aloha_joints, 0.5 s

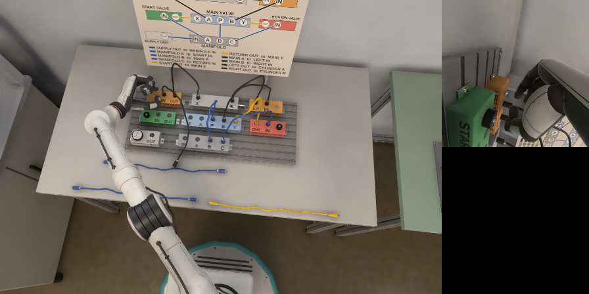R joints -39 62 51 -98 71 15, 831 315 75, 35 -81 -47, 92 39 3, 8, tips 24 46 154, 25 88 157, 9 61 104, -14 57 93, -30 56 80. Torso joints 469. Base. Camera 231 6 1230, 32 3 -95, 10 -100 0
[-0.688, 1.081, 0.891, -1.704, 1.236, 0.257, 0.06, 0.024, 0.046, 0.154, 0.025, 0.088, 0.157, 0.009, 0.061, 0.104, -0.014, 0.057, 0.093, -0.030, 0.056, 0.080, 0.469, 0.000, 0.000, 0.000]

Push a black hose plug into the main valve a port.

[-0.683, 0.732, 1.376, -1.617, 0.909, 0.380, 0.06, 0.024, 0.046, 0.154, 0.025, 0.087, 0.157, 0.009, 0.062, 0.105, -0.014, 0.057, 0.093, -0.030, 0.056, 0.084, 0.469, 0.000, 0.000, 0.000]
